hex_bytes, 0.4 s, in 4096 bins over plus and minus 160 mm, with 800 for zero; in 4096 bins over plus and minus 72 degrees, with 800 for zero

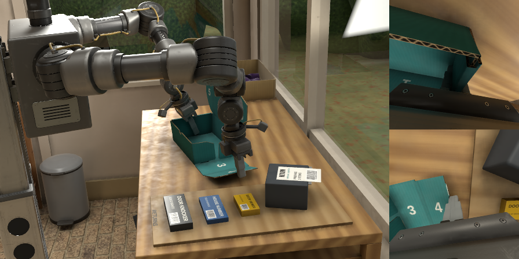R 102 665 1290, 13 99 4, 35 -1 -94, 0. L -36 673 1663, 34 93 13, -34 -1 94, 9. Base. Camera 697, -2 37 93, 100 6 0

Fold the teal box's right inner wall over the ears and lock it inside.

84F6F05E27FE822804FFF800800800800800800F0B800800800
